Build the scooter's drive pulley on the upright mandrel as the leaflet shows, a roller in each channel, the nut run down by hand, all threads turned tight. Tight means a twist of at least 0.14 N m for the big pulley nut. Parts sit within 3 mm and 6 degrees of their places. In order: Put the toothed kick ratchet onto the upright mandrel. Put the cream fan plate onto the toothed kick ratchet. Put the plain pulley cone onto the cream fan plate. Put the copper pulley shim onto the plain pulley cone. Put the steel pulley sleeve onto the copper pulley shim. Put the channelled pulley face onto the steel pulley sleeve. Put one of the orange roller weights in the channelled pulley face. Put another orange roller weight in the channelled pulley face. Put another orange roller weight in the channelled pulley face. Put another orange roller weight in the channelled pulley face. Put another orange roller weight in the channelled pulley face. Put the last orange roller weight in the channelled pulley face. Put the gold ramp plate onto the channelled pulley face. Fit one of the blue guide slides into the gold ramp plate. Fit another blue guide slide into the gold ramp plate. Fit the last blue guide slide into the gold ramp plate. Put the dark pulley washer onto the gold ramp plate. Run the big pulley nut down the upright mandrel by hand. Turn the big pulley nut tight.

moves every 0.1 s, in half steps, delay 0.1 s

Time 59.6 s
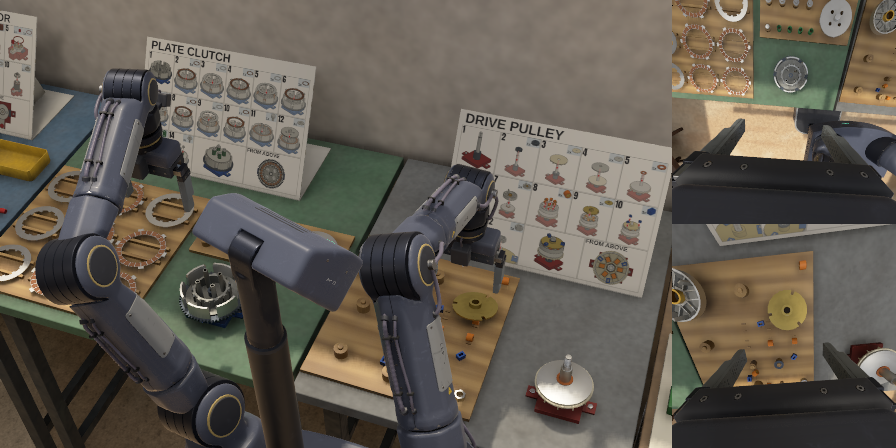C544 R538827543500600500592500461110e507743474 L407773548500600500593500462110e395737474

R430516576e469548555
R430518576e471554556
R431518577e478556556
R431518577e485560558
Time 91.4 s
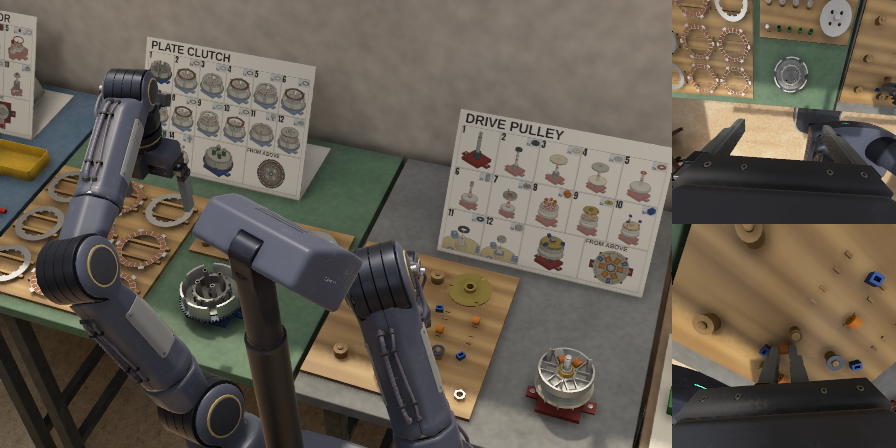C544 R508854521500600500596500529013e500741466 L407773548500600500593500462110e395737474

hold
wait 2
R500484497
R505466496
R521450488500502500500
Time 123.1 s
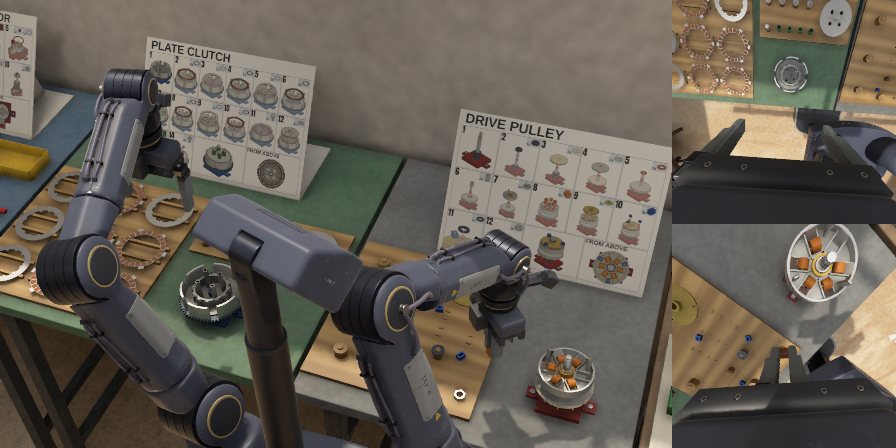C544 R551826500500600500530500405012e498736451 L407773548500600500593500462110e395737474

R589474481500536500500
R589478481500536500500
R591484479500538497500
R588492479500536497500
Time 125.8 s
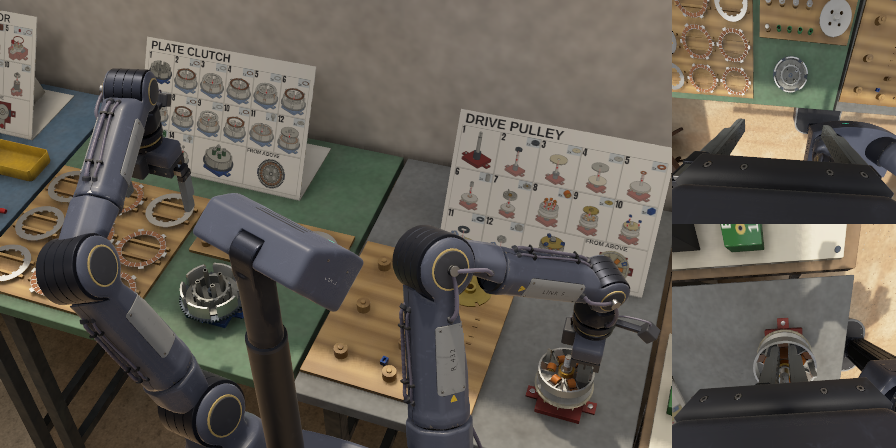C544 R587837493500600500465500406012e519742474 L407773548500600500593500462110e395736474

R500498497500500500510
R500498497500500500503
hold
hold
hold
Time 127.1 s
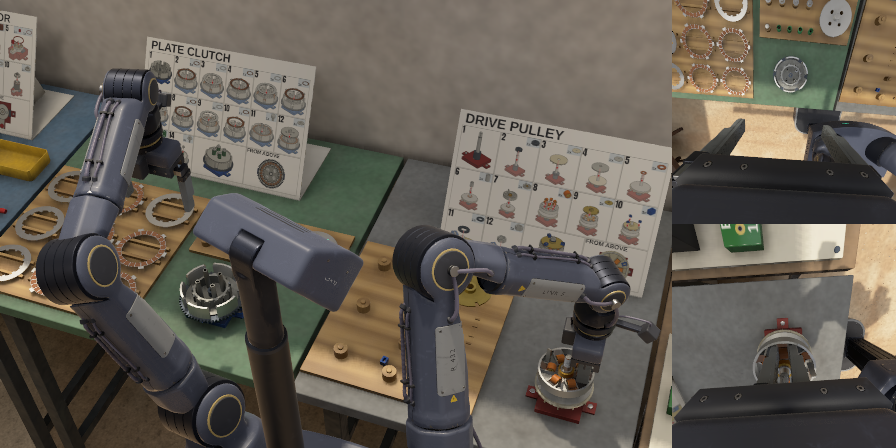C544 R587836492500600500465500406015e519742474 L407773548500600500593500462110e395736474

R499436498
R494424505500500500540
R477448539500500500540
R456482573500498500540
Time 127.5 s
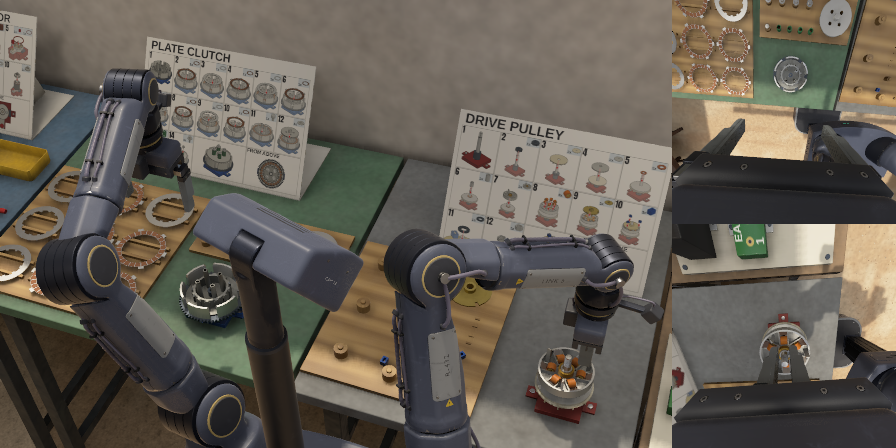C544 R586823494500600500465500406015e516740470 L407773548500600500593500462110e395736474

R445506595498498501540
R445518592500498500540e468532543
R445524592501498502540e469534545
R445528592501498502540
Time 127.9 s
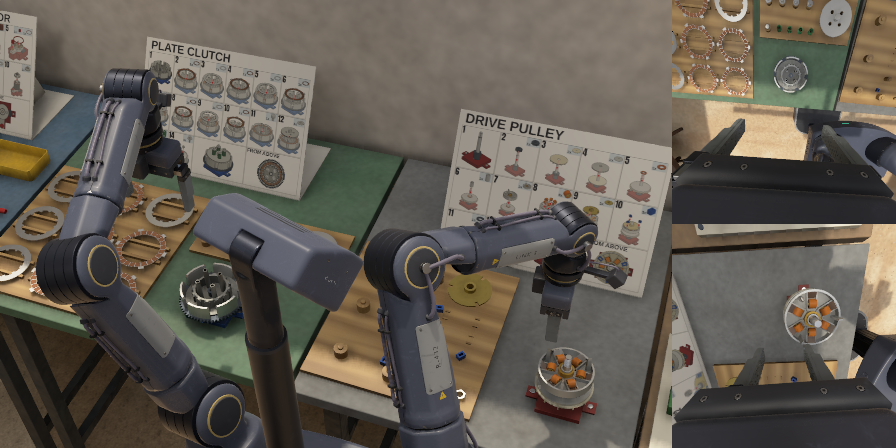C544 R575825513500600499466500406055e509744476 L407773548500600500593500462110e395737474

R447530591500498500540
R445532589502498499528
R445532589503498500500
R448534589
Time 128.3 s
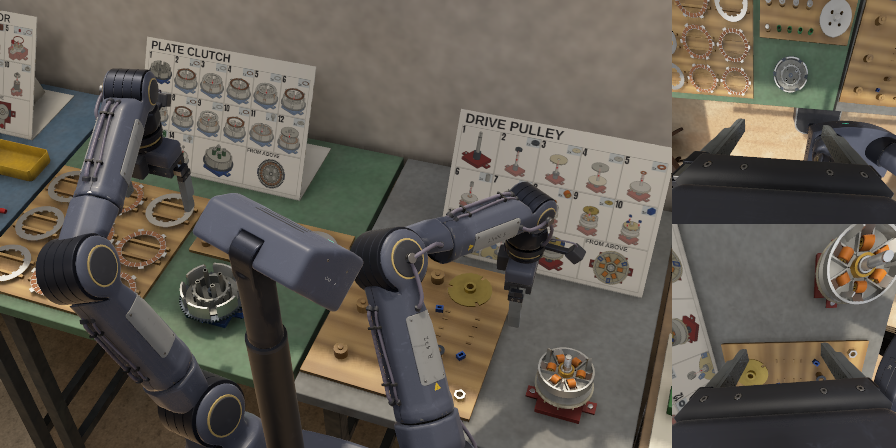C544 R563832533500600499468500405104e504752485 L407773548500600500593500462110e395737474

R450538588501498502500e488550546
R449540587e488556546
R454540580502496499500
R461536567
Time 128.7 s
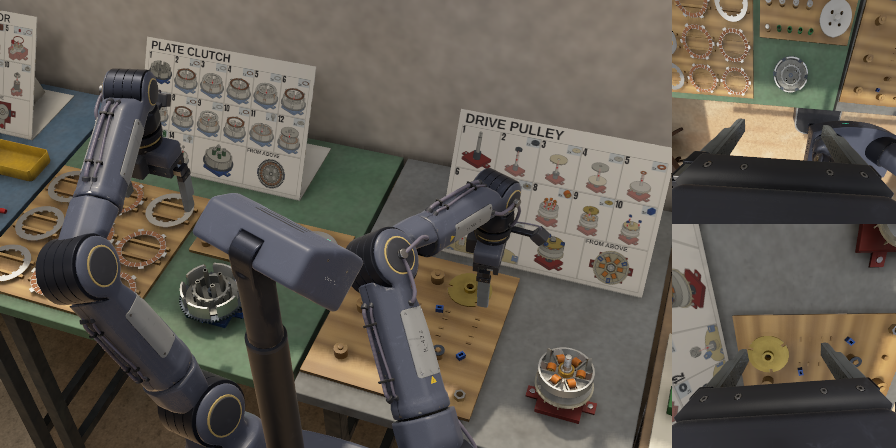C544 R552840552500600499469499405104e501762495 L407773548500600500593500462110e395737474

R470532552
R482526529501498502500
R493514513
R500504503
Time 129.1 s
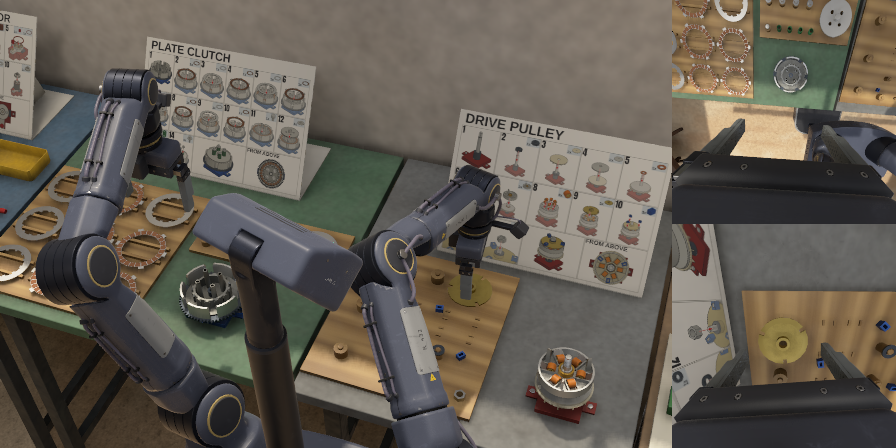C544 R546847562500600499471499404104e501770501 L407773548500600500593500462110e395737474

hold
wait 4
R502496496
hold
hold
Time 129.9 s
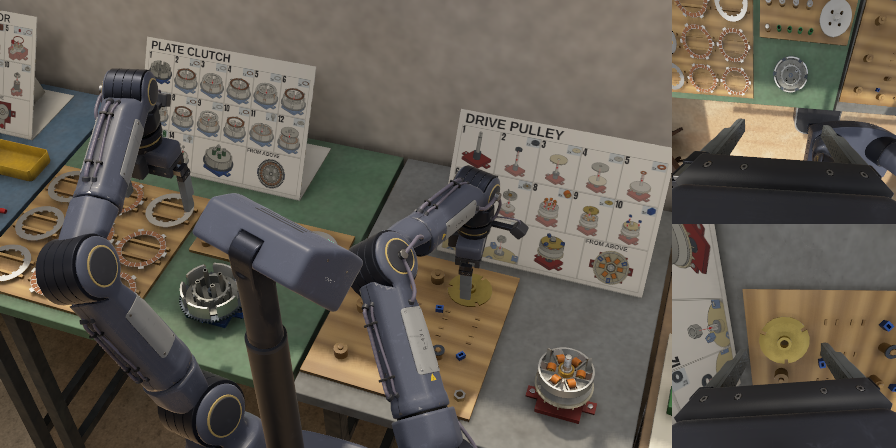C544 R546847562500600500471500404104e502771501 L407773548500600500593500462110e395737474

hold
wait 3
R500516497
R500534497
R500542497
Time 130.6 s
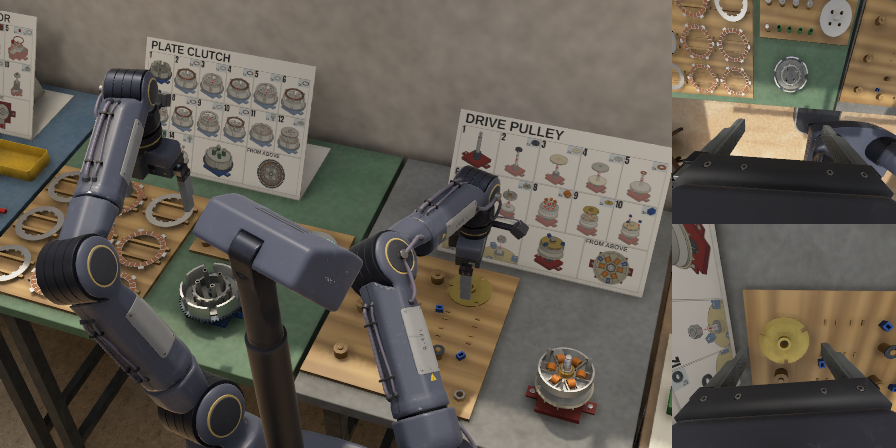C544 R546848562500600500471500404104e501771501 L407773548500600500593500462110e395737474

R503536498
R500528497
R500518497
R500508497
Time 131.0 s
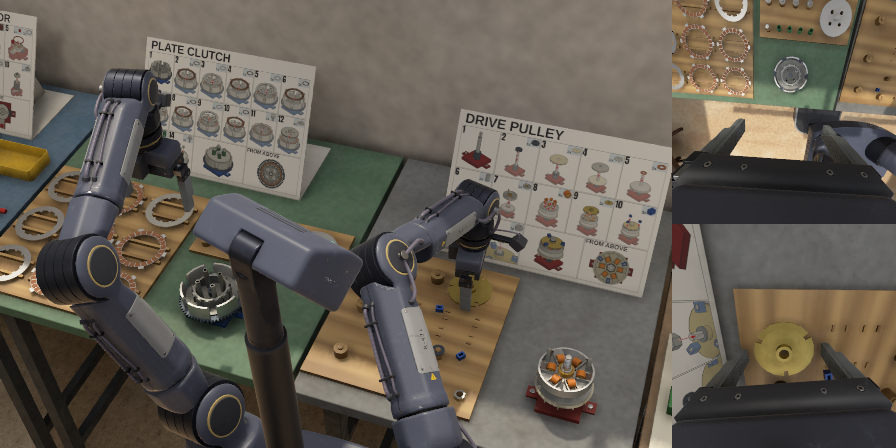C544 R547856562500600499471499404104e501774503 L407773548500600500593500462110e395737474

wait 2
R500500497500500500460
R500500497500500500460
R500500497500500500460
hold
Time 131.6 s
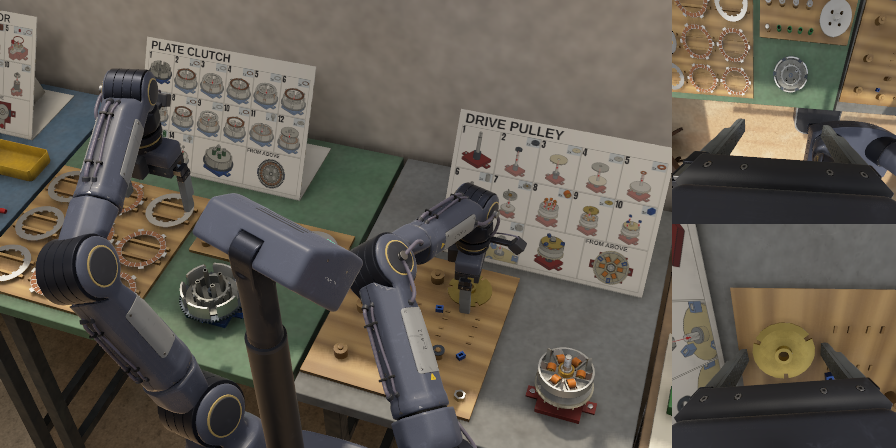C544 R546857562500600500471500404104e501774503 L407773548500600500593500462110e395737474

hold
R502500499500500500460
R502500496500500500490
R500500497500500500490
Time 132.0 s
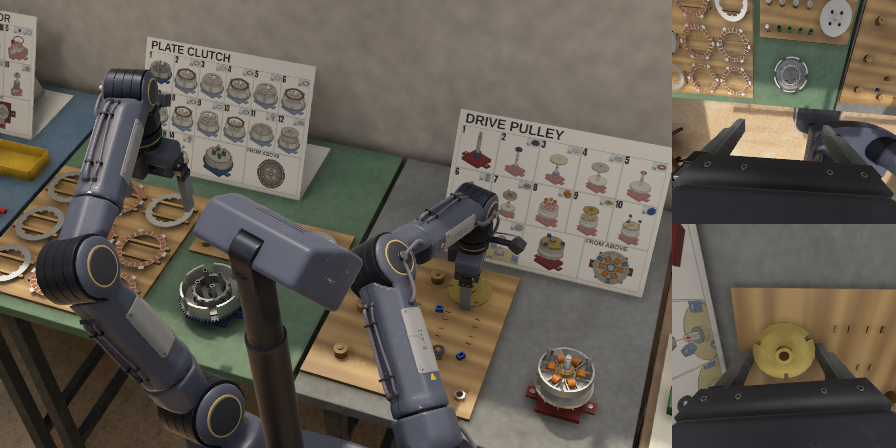C544 R546857562500600500471500404088e501774503 L407773548500600500593500462110e395737474

R500500497500500500490
hold
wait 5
R502488499e497502500
R503472495500498500500e498494497
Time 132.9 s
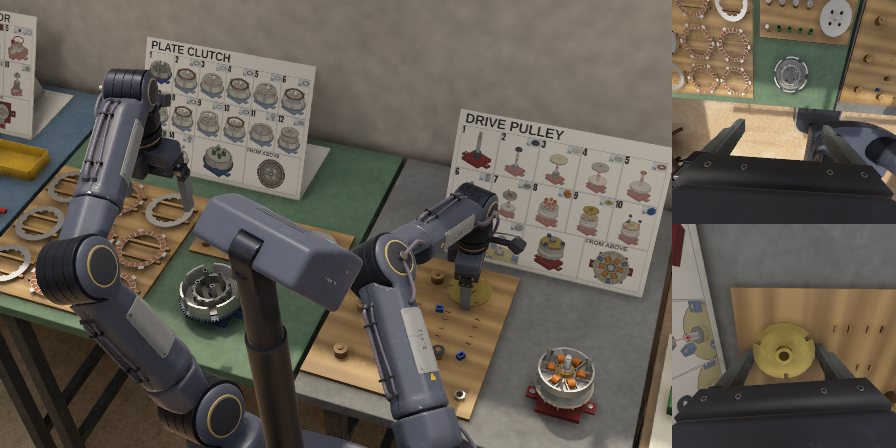C544 R546857562500600500471500404088e501774503 L407773548500600500593500462110e395737474

R508456484501484502500
R515446468501468502500
R527446450500460500500
R533452438500460500500
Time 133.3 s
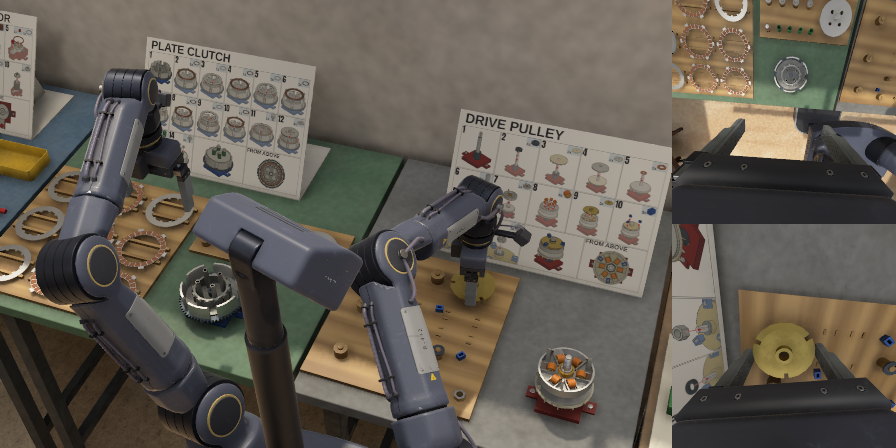C544 R548849559500600500482500402088e501769500 L407773548500600500593500462110e395737474

R537456430500462500500
R537460427499462498500e511452459
R537460425499460498500e514452456
R536464426500460500500e520454454
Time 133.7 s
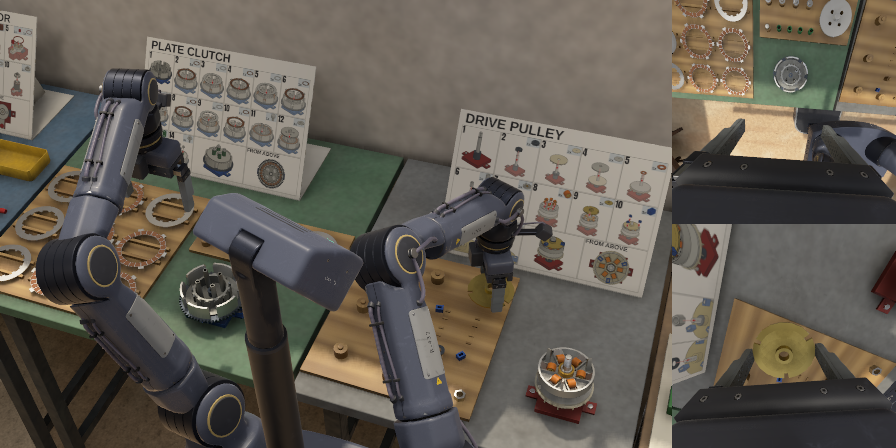C544 R555840545500600500511500401088e504757491 L407773548500600500593500462110e395737474

R537466427500460500500
R539466426500460500500
R539468426500460500500
R539468426499462498500
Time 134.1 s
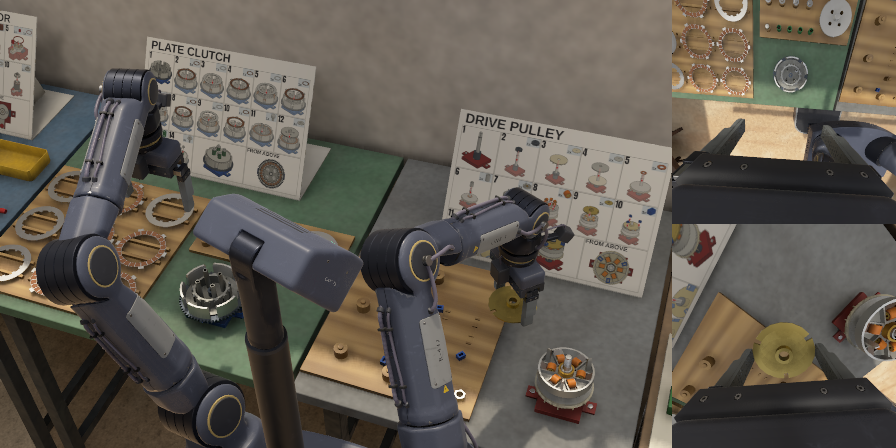C544 R563833530500600501540501409088e509747480 L407773548500600500593500462110e395737474

R537470425497462500500
R537472425498460501500
R539474423500460500500e533468438
R539474423500460500500e532472437
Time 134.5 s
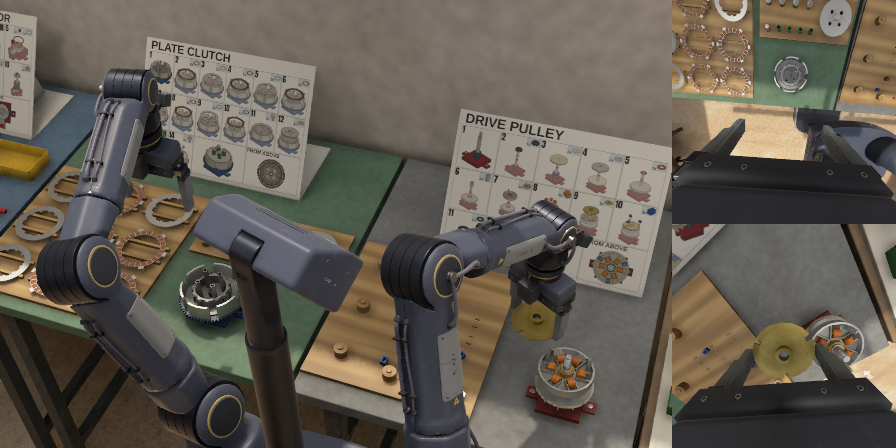C544 R571827514500600500565500424088e516738466 L407773548500600500593500462110e395737474

R535478429500460500500
R533486436500460500500
R524496453499462498500
R515502468499464498500
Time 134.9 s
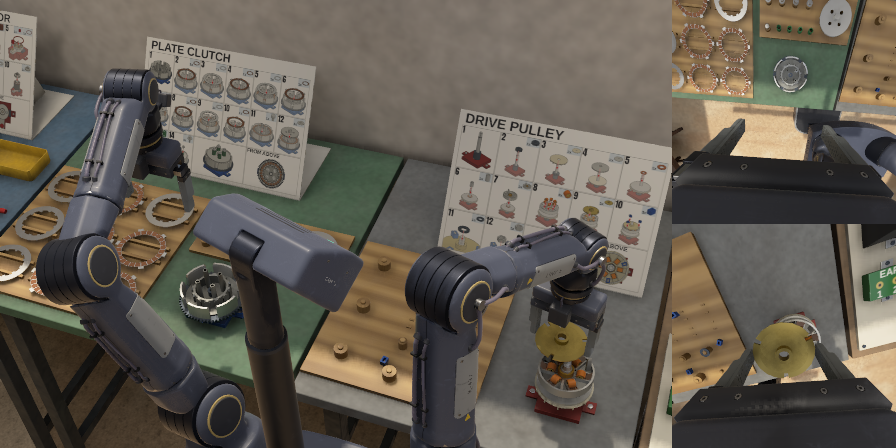C544 R578823500500600501585501447088e524733452 L407773548500600500593500462110e395737474

R508502484500476500500
hold
hold
hold
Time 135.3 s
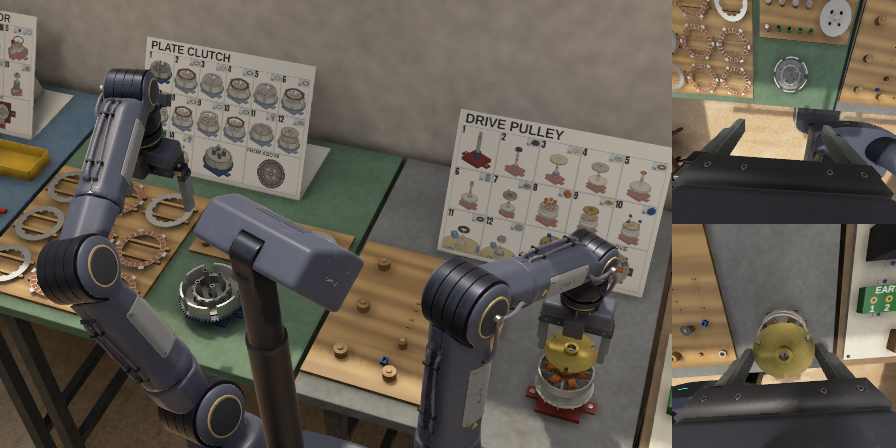C544 R580823495500600500593500463088e528732447 L407773548500600500593500462110e395737474

hold
hold
R498498497
hold
hold
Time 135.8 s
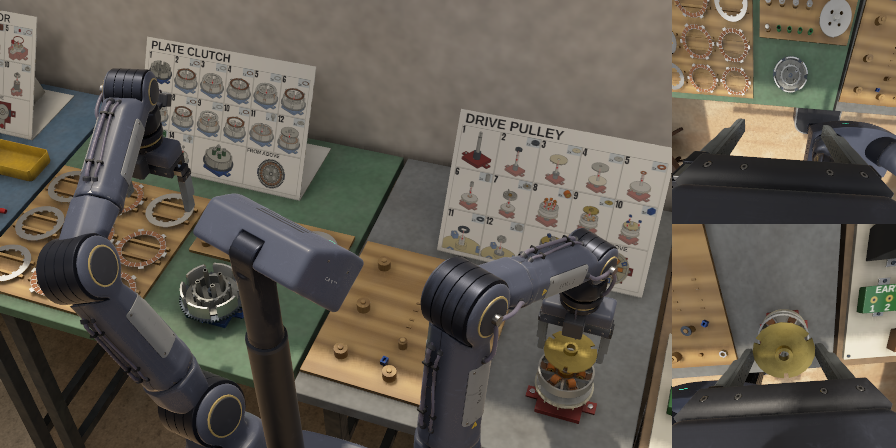C544 R580823495500600500593500462088e527732447 L407773548500600500593500462110e395737474

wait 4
R499510498500498500500
R499522498500494500500
R499526498
R499524498
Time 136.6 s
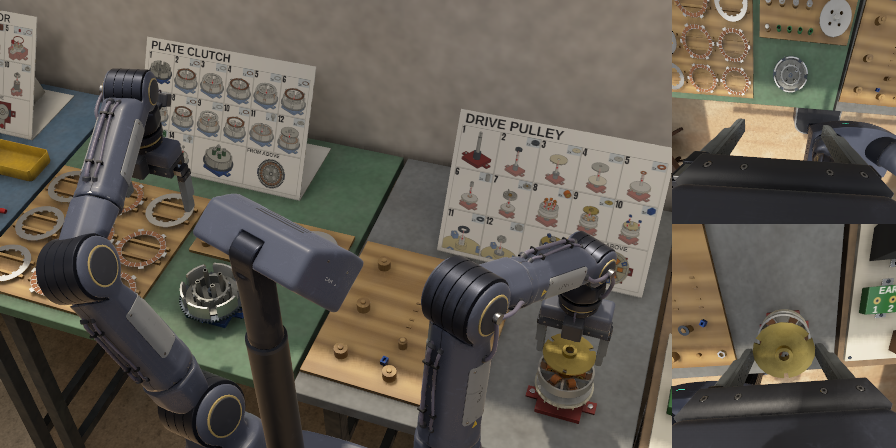C544 R580826495500600500593500464088e528733449 L407773548500600500593500462110e395737474

R500522497
R500518497
R500516497
R499514498
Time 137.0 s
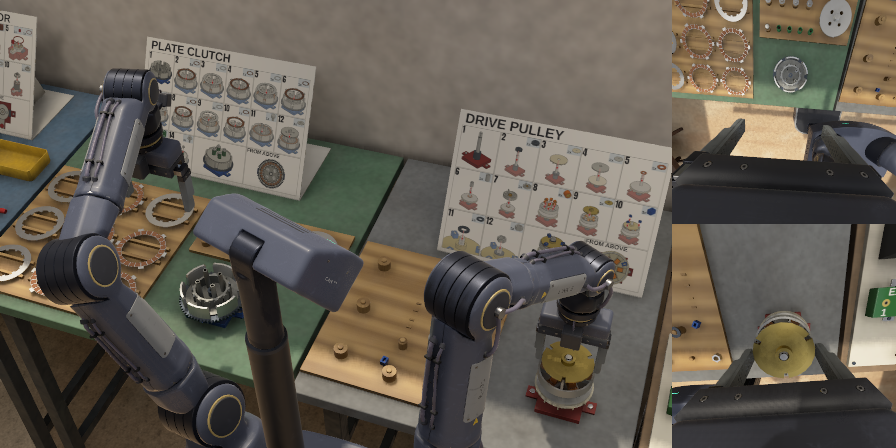C544 R580831496500600500593500464088e529733451 L407773548500600500593500462110e395737474

R499512498500502500500
R500508497
R500506497
R500504497
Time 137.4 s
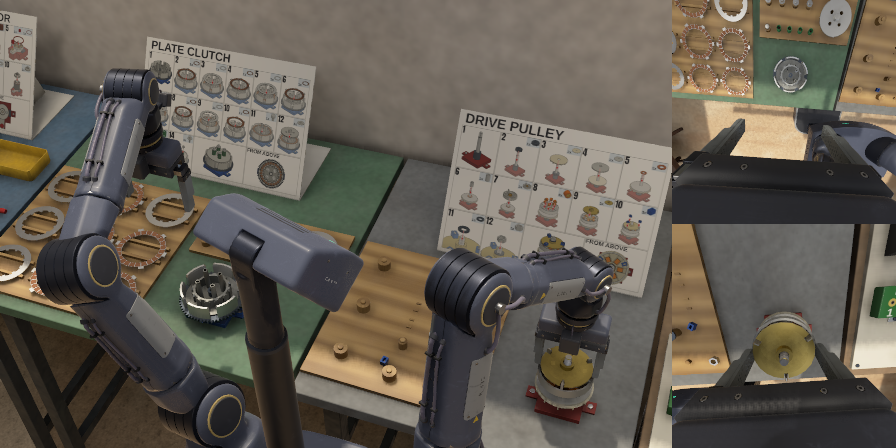C544 R580834496500600500593500464088e529734453 L407773548500600500593500462110e395737474

hold
hold
R499500498500500500510
hold
hold
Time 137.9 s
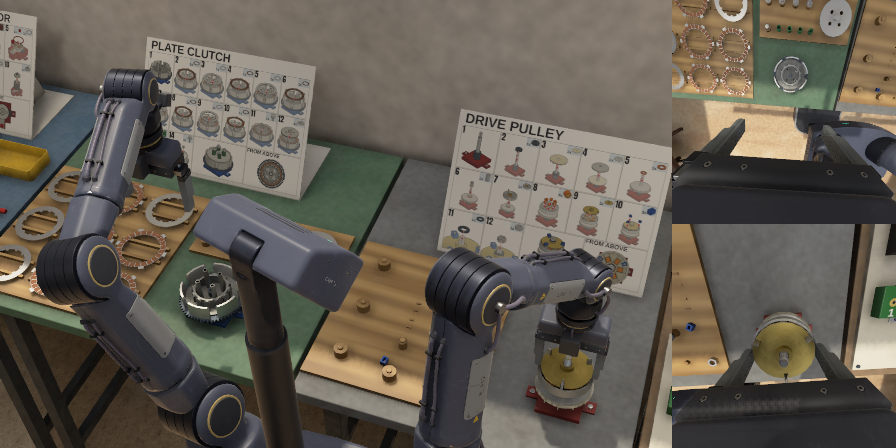C544 R580835496500600500593500464088e529734453 L407773548500600500593500462110e395737474

hold
hold
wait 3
R500484497
R497468500500498500500e490496485
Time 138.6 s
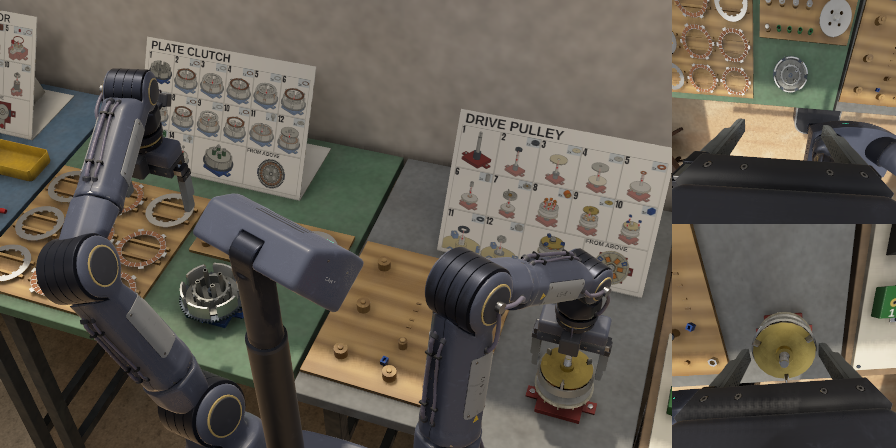C544 R580835496500600500593500464098e529734453 L407773548500600500593500462110e395737474

R483454508500486500500e486492473
R465450517500472500460e487492467
R444464529500466500460e483492475
R427486540500466500460e478496492
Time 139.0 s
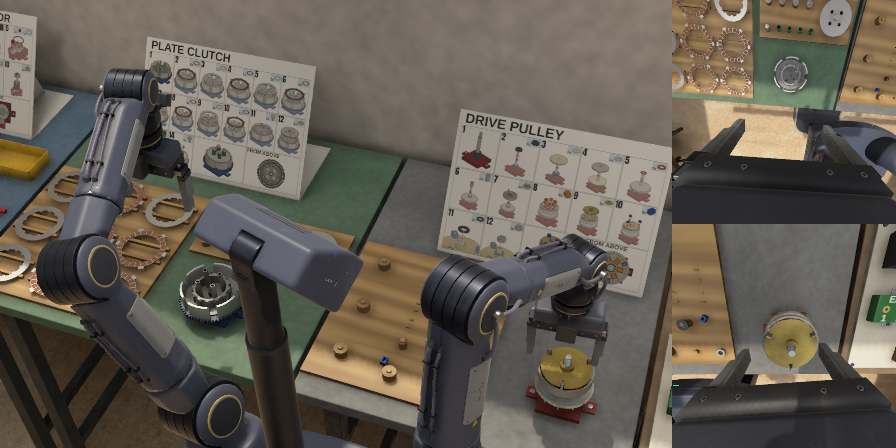C544 R576826498500600500596500473098e527733448 L407773548500600500593500462110e395737474

R419506546500466500500e475500510
R418518547500466500460e474504518
R421530545500466500460e475506527
R421536542501464502469e475508533
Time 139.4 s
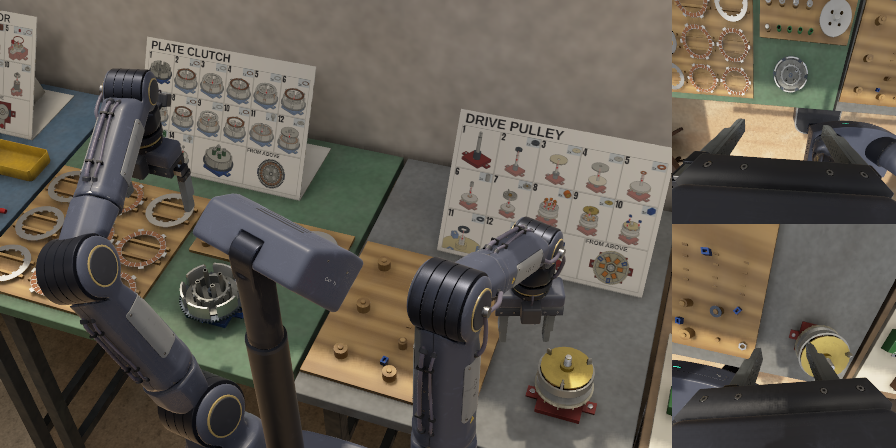C544 R560827507500600500600500498058e522732449 L407773548500600500593500462110e395737474

R427544540501466502500
R430550537501466502500
R441554532501466502500
R453556524501466502500
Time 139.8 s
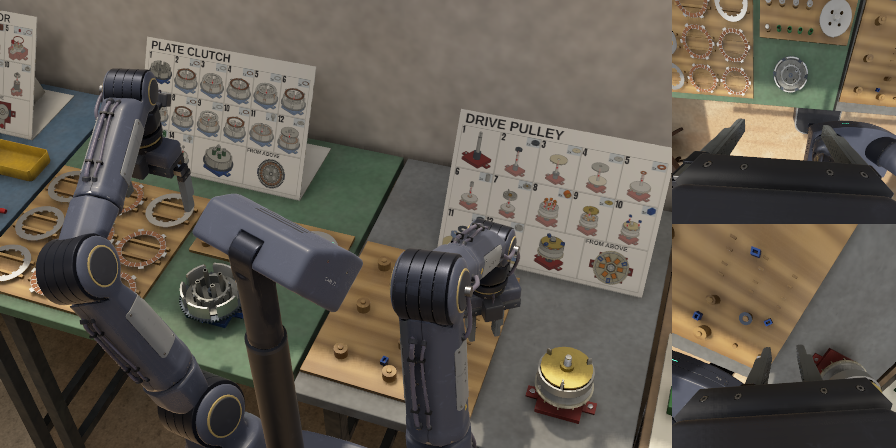C544 R544836517500600500597500524028e516735457 L407773548500600500593500462110e395737474

R473546514500466500500
R487536506500466500500
R497518500503480500500
hold
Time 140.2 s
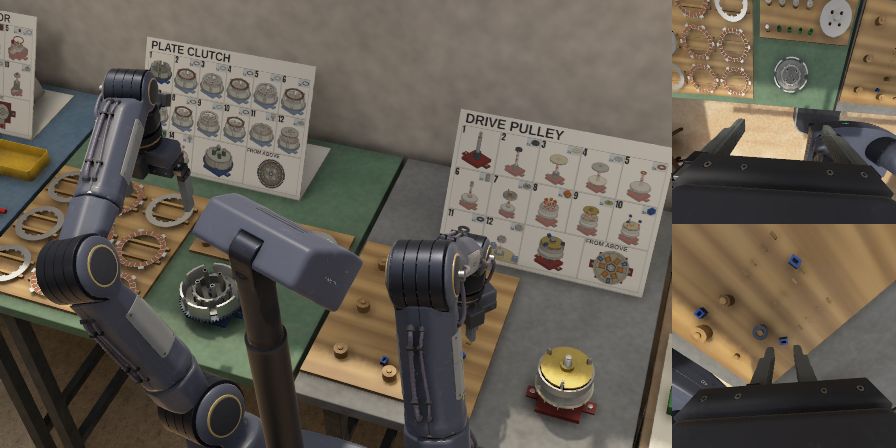C544 R537846521500600499588500547027e516737465 L407773548500600500593500462110e395737474

hold
R502498499500500500500
hold
hold
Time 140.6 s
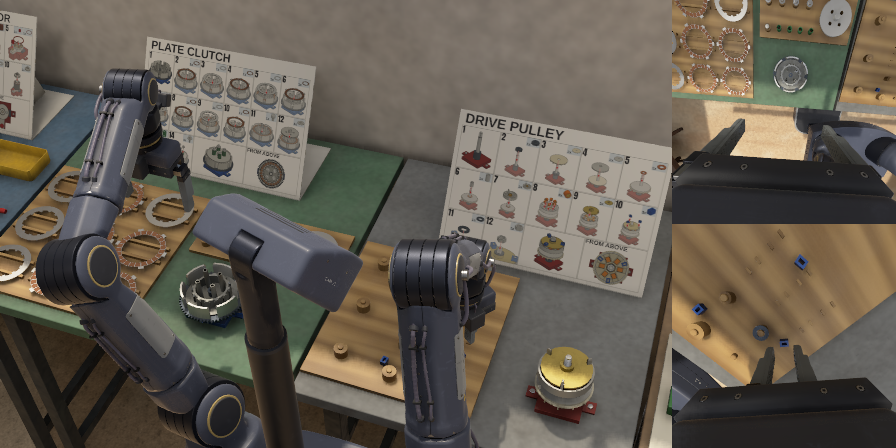C544 R537847521500600500587500550027e516737465 L407773548500600500593500462110e395737474

hold
hold
R500516497
R500534497500498500500
R500536497
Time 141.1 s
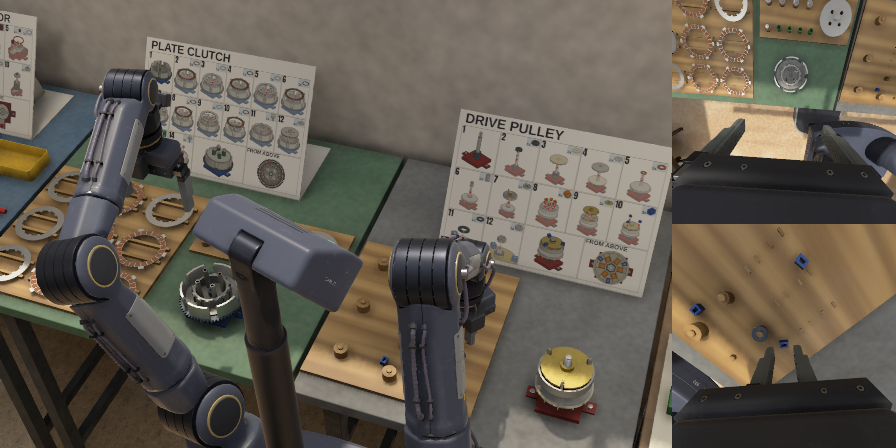C544 R537849521500600500586500550027e516738466 L407773548500600500593500462110e395737474

R500530497
R500520497e495508517
R500514497e494506512
hold
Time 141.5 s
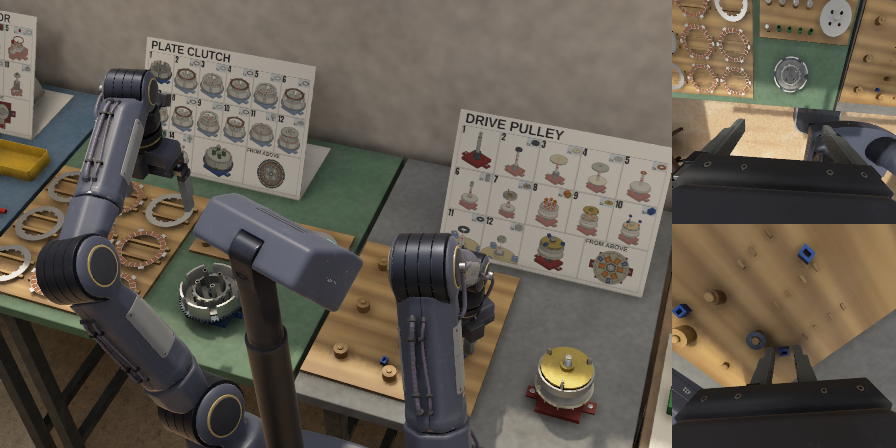C544 R537855521500600500586500551027e516740470 L407773548500600500593500462110e395737474

R502502499
hold
R500498497500500500473
R500498497
hold
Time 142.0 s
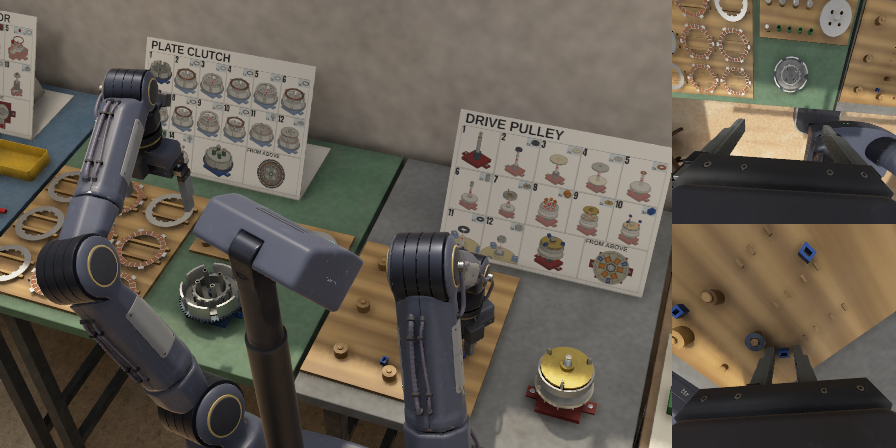C544 R537856521500600500586500551027e516740471 L407773548500600500593500462110e395737474

hold
hold
hold
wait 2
R499482498
